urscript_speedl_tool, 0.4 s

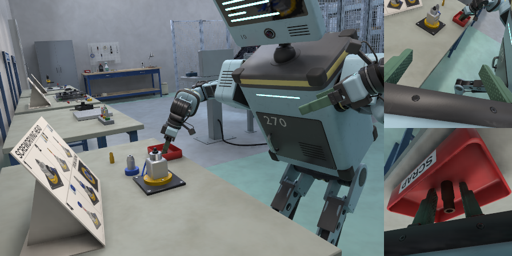R -150 410 1262, -41 91 2, -3 0 -100, 37. L 287 136 721, -67 42 61, 64 -9 76, 110. Base. Camera 432, -2 24 97, 100 7 0

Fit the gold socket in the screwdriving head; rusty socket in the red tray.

speedl(in_tool([-0.017, 0.000, -0.038, 0.00, 0.00, 0.00]), a=5) # right
rq_move(167) # right
speedl(in_tool([0.000, 0.000, 0.000, 0.00, 0.00, 0.00]), a=5) # left
rq_move(0) # left
set_base([0.000, 0.000, 0.000])
